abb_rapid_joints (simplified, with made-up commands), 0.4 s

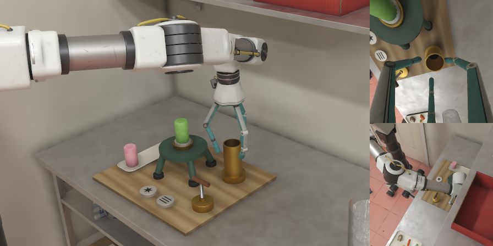R joints 86 26 -111 52 -79 69 -112, 674 -180 119, 0 -1 -100, 72 -69 1, 71, tips 0 -38 202, 34 26 202, -39 23 200. Torso joints 483. Camera -252 -1180 873, 55 71 -44, 77 -64 -8
MoveAbsJ [85.7,25.9,-111.3,51.6,-79.1,69.3,-111.9], v10, fine, tool0;
g_MoveTo 71.5;
Set_thumb [0.0,-38.1,201.8];
Set_index [33.8,26.3,202.0];
Set_middle [-39.2,23.0,199.8];
Set_torso [482.8];

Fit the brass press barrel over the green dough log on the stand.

MoveAbsJ [86.2,22.1,-113.2,51.1,-82.0,69.2,-107.3], v50, fine, tool0;
g_MoveTo 82.1;
Set_thumb [0.0,-44.4,199.8];
Set_index [39.1,21.9,199.1];
Set_middle [-45.8,26.4,199.5];
